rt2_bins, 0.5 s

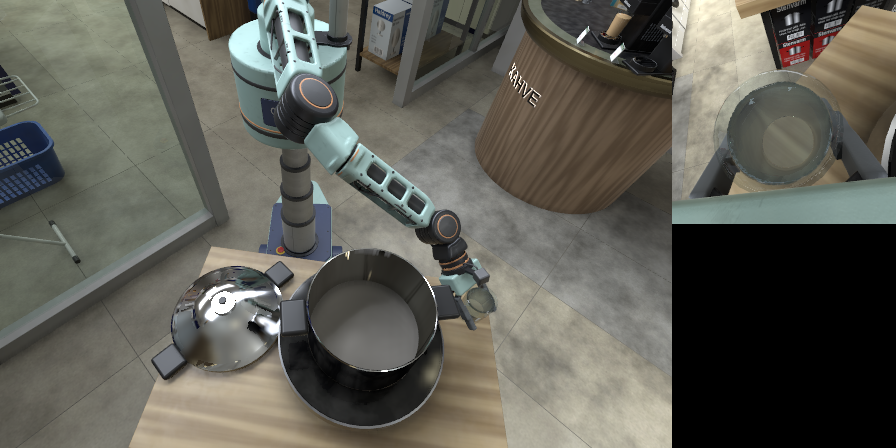R 725 476 75, 65 49 -58, 61 -79 1, 62. Camera 1029 105 815, -60 5 -80, 1 100 5

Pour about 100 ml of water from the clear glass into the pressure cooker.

0 127 124 209 128 128 128 87
